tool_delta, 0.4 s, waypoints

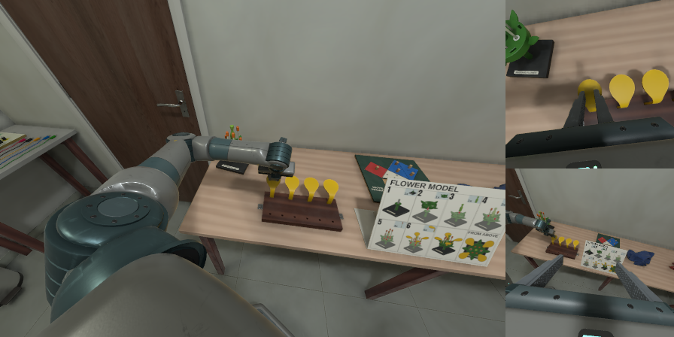R 466 35 -78, 4 62 78, 100 -2 -4, 128. L 94 557 514, 6 88 47, 99 1 -14, 22. Base. Head 39 44. Camera 1514, 0 70 72, 100 0 0

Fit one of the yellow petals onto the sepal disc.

R500500500500500500500 L499500502499500500500 B500500500
